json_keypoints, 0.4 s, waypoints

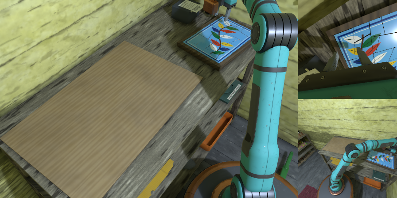R 687 -583 64, 0 0 -100, -99 11 0, 57. Camera 51 563 856, 47 -46 -76, -70 -72 0
{"arm": {"points": [686.7, -583.3, 184.5, 725.2, -587.4, 64.6, 648.8, -579.1, 64.4]}}

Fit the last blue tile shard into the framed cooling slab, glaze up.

{"arm": {"points": [684.6, -581.3, 185.5, 742.5, -589.2, 65.5, 626.8, -572.9, 65.4]}}
